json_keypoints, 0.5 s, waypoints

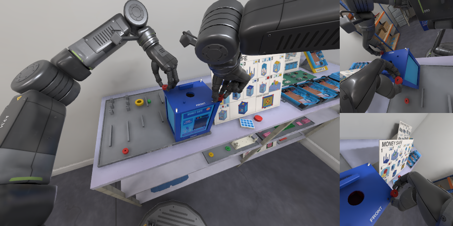R 488 -79 223, 1 -2 -100, 74 -67 2, 24, tips 14 28 124, 23 66 126, 6 67 125, -10 42 57, -22 42 52. L 525 119 220, 0 -2 -100, 38 92 -1, 22, tips 15 -29 123, 23 -65 125, 6 -65 124, -10 -42 56, -22 -42 51. Base. Head 12 38. Camera 157 18 471, 67 16 -73, 20 -98 -3
{"right": {"points": [487.3, -76.5, 342.9, 472.1, -63.8, 222.5, 504.7, -93.4, 223.3], "thumb": [13.8, 27.5, 124.0], "index": [23.1, 66.1, 125.6], "middle": [6.0, 66.9, 125.3], "ring": [-10.0, 41.9, 56.8], "little": [-22.2, 41.8, 51.5]}, "left": {"points": [524.8, 121.4, 339.8, 533.2, 138.6, 219.5, 517.3, 100.2, 220.1], "thumb": [14.7, -28.5, 123.1], "index": [23.5, -65.0, 125.0], "middle": [6.0, -65.2, 124.5], "ring": [-9.9, -41.5, 56.1], "little": [-21.8, -41.8, 50.8]}, "base": [0.0, 0.0, 0.000], "head": [0.202, 0.663]}

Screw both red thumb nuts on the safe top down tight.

{"right": {"points": [485.9, -76.5, 343.5, 465.6, -85.9, 223.4, 508.8, -71.4, 223.7], "thumb": [14.8, 26.5, 124.0], "index": [24.1, 67.8, 125.7], "middle": [6.0, 67.3, 125.2], "ring": [-10.0, 40.9, 60.8], "little": [-21.1, 39.5, 55.8]}, "left": {"points": [523.5, 121.1, 340.0, 511.6, 135.0, 219.6, 537.1, 103.4, 220.3], "thumb": [14.7, -29.8, 123.6], "index": [23.5, -65.4, 125.0], "middle": [6.0, -64.8, 124.4], "ring": [-10.3, -42.3, 56.2], "little": [-21.4, -41.8, 51.0]}}
